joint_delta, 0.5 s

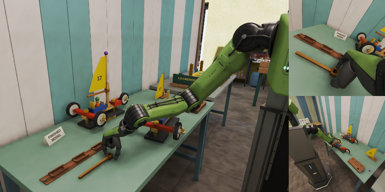R joints 5 34 88 -78 80, 474 -476 18, 13 3 -99, 24 -97 0, 26, tips 15 18 124, 15 75 125, 6 43 74, -10 41 66. Torso joints 690. Base. Camera 817 120 493, -62 -72 -31, -76 65 3

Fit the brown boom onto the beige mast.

R502500498500499488t500508500i500492500m500500500r500500500 B500500500
